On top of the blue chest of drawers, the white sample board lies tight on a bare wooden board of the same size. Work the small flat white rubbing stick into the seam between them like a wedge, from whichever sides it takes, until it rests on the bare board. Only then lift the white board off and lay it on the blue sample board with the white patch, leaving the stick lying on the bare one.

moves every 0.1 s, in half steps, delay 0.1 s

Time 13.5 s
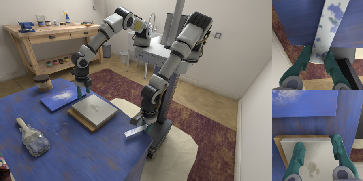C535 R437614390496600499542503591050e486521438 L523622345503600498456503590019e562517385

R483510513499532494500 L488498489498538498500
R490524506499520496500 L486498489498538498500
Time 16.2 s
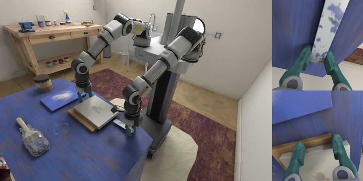C535 R440621388500600500559500581050e486529436 L506624340505599490559505581019e556530384

L482500514e484486515
L488498509
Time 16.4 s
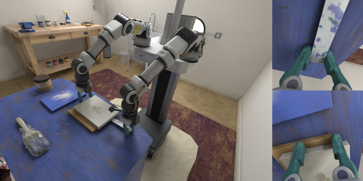C535 R440621388500600500559500581050e486529436 L504624342505599490559505581019e554531386

L495494505
L499490504
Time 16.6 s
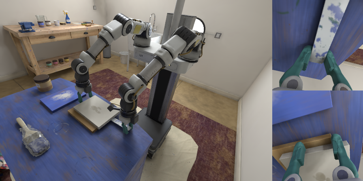C535 R440621388500600500559500581050e486529436 L503624342506599490559505581019e553531386

L500488502500502502500
L500492502
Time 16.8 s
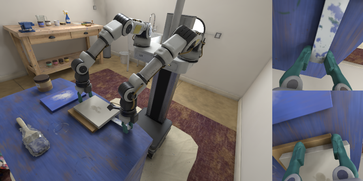C535 R440621388500600500559500581050e486529436 L503622342506599490559505580019e553530386

L495498503502500502500
L490502508503500503500
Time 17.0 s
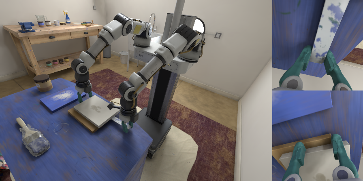C535 R440621388500600500559500581050e486529436 L503622342505599490560505580019e553529386

L484504515503500505500
L477504519503500505500
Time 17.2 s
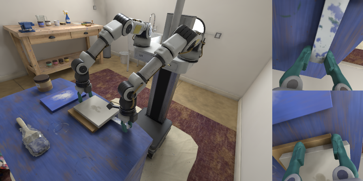C535 R440621388500600500559500581050e486529436 L501622343504600491560505580019e553529386

L470506524503500505500
L465506527503500505500
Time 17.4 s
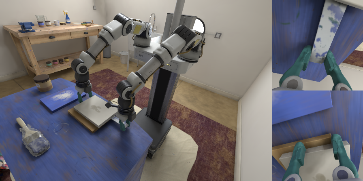C535 R440621388500600500559500581050e486529436 L498622345503600492559505580019e552530387

L463506528503500505500
L461506528503500505500
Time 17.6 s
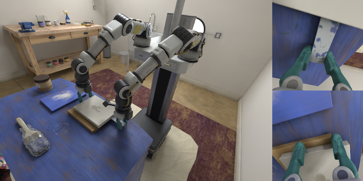C535 R440621388500600500559500581050e486529436 L495623348501600493559505580019e550531388

L463508528503500505500
L467506527503500507500
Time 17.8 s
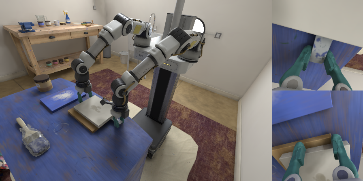C535 R440621388500600500559500581050e486529436 L491624351500600495559504580019e548533389

L473504520
L482502514
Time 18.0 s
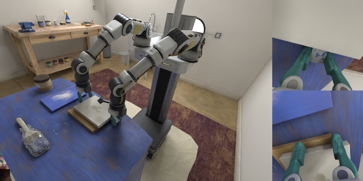C535 R440621388500600500559500581050e486529436 L487624354498600495559505581019e547534390

L490502508502500502516
hold
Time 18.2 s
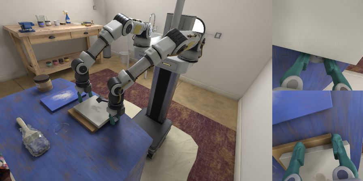C535 R440621388500600500559500581050e486529436 L486624355498600495559505581018e546534391

L500502500500500500500
hold
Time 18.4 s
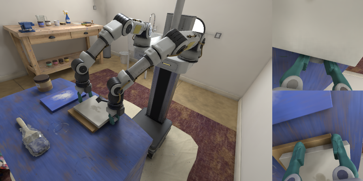C535 R440621388500600500559500581050e486529436 L485625355498600496559505581018e546535391

hold
hold
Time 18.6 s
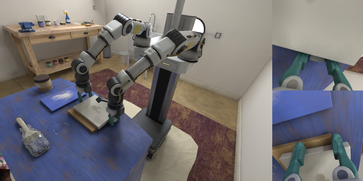C535 R440621388500600500559500581050e486529436 L485625355498600496559505581035e545535391

L507500497
L517500489
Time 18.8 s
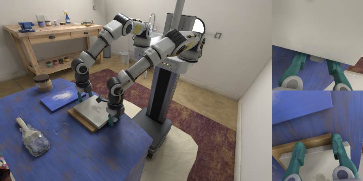C535 R440621388500600500559500581050e486529436 L486625355498600496559505581035e545535391

L527500481
L532500478
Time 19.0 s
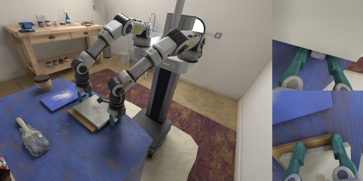C535 R440621388500600500559500581050e486529436 L488624353498600496559505581035e546534390

L526500483
hold
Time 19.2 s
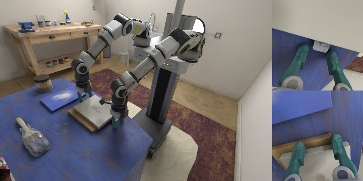C535 R440621388500600500559500581050e486529436 L491624351498600496559505581035e548533389

hold
hold
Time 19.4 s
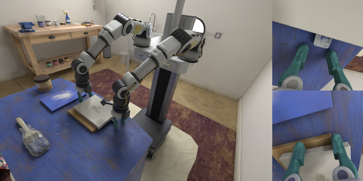C535 R440621388500600500559500581050e486529436 L492624350498600496559505581035e549533388

L502500500500500500466
hold
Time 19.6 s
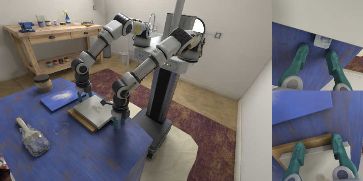C535 R440621388500600500559500581050e486529436 L492624351498600496559505581035e549533388

hold
L500502500
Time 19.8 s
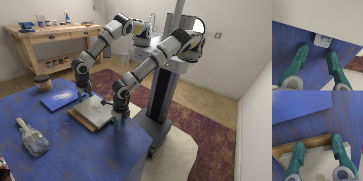C535 R440621388500600500559500581050e486529436 L492624350498600496559505581035e549532388

hold
hold
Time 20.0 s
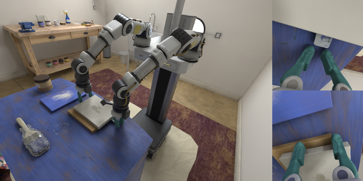C535 R440621388500600500559500581050e486529436 L492624350498600496559505581001e549533388

hold
hold
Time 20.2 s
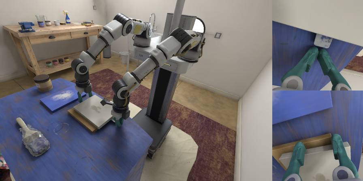C535 R440621388500600500559500581050e486529436 L492624350498600496559505581000e549533388

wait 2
L499500504
L492502506
L485502513
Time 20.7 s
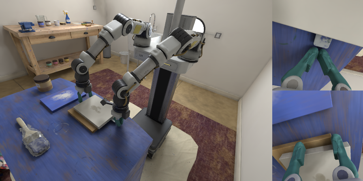C535 R440621388500600500559500581050e486529436 L492624351498600496559505581000e549533388

L475502519
R497500503 L470502522
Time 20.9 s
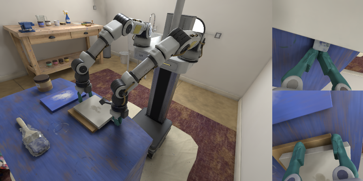C535 R440621388500600500559500581050e486529436 L490624352498600496559505581000e548533389

R492500508 L470502524500500502500
R487500511 L472502522
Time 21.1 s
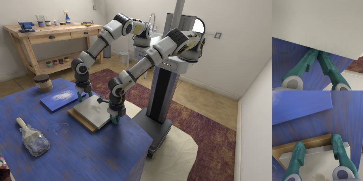C535 R439621388500600500559500581050e486529436 L486624354498600496559505581000e546534390

R488502509 L480500518
R492502506 L487502511
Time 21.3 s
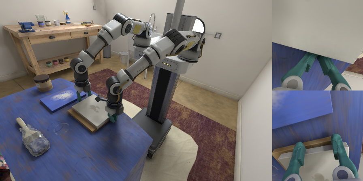C535 R438620390500600500559500581050e485528437 L483624356497600496559505581000e545535392

hold
hold
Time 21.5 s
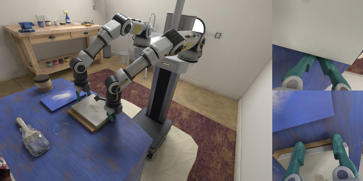C535 R437621390500600500559500581050e484529437 L482624357497600496559505581000e544535392

hold
R497492503500500500480 L510494494
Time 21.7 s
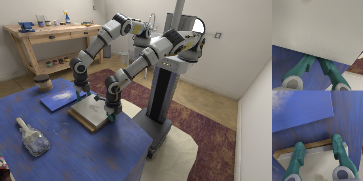C535 R437621390500600500559500581050e484529437 L482624357497600496559505581000e544535392

R496484507498500502500 L519486488500500500540
R501480513490500508500 L535472481500500500540
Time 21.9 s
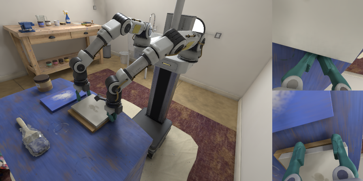C535 R436619390500600500559500581050e484528437 L483623356497600496559505581000e544535392

R509480516480500514500 L546458478500500500540
R516480520473500519500 L553446475500500500540
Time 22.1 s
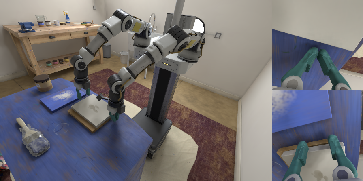C535 R436617392496600495559506581030e485524438 L487620354497600496559505581000e546531391

R520482521471500520500 L557440476500500500540
R520482521470500522500 L559436476500500500540
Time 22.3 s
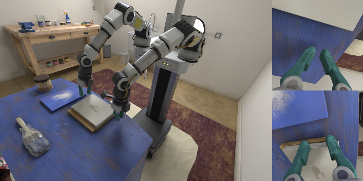C535 R438615394489598485558518579030e487516440 L493614352497600495559506581021e551525389

R522484521470500522500 L559436474500500498526
R527488518470500522500 L559438474
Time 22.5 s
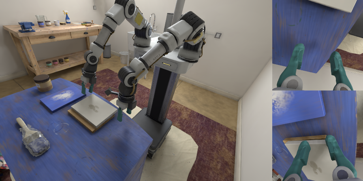C535 R440613396482595474556532577030e487509444 L499607349497600495559506581054e556518388

R530494511470500522500 L556440478
R538500505470500522500 L550446480
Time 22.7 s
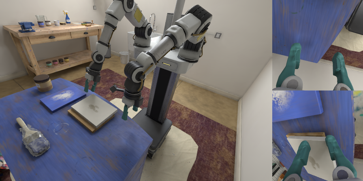C535 R443612397474590464553544573030e485503449 L505600346497600495559505581060e561513388

R543502500470500524500 L538458484
R546504494468500524500 L523476491
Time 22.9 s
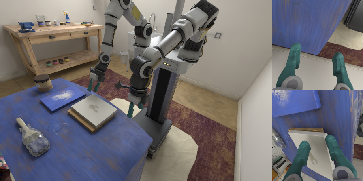C535 R448612398467583455549555567030e480502455 L510595344497600495559506581060e565508389

R547504492468500522500
R546506494468500522500
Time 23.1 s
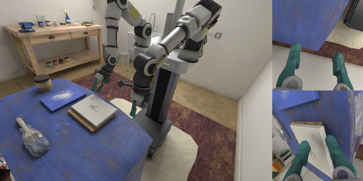C535 R453612397460575447544566561030e475504458 L512593343497600496559505581060e567506389

R546506494468500522500
R547508492468498522500
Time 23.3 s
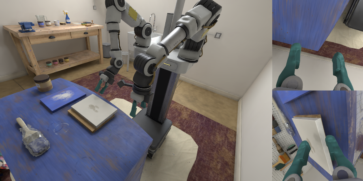C535 R457612396455565439538576553030e473507457 L511593343497600496559505581060e567506389

R541510491468500524500
R532514485468500524500
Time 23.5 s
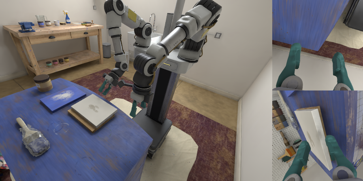C535 R462612395451554432532584544030e472511454 L512593343497600496559505581060e567506389

R523520479470500522500
R520524476468500522500
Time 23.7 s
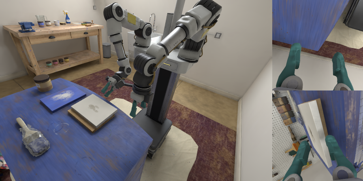C535 R465614393447542427525591534030e472518450 L512593343497600496559505581060e567506389

R520522476468500522500
R517520479473500520500
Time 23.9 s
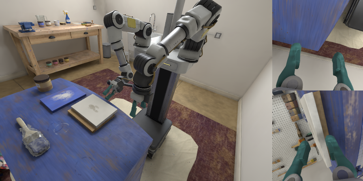C535 R467616391444529423518596524030e472527446 L511593343497600496559505581060e567506389

R514516485480500516500
R508510492488498509500
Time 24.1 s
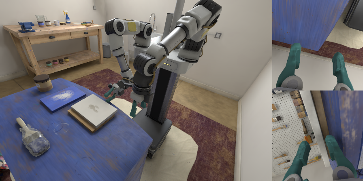C535 R469618388442518421511598515030e474535443 L512593343497600496559505581060e567506389

hold
hold
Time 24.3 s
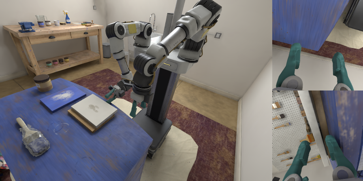C535 R469618387442514420508599511030e475539442 L512593343497600496559505581060e567506389

hold
R495502495
R489502485500502500500
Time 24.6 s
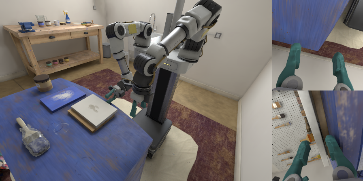C535 R469618387442514419508599511030e475539442 L512593343497600496559505581060e567506389

R483502476
R480502471
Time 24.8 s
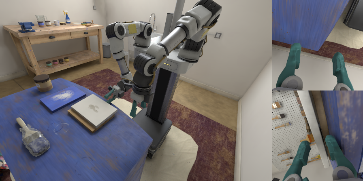C535 R468618386442514420508599511030e475539442 L512593343497600496559505581060e567506389

R481502475
R486502482
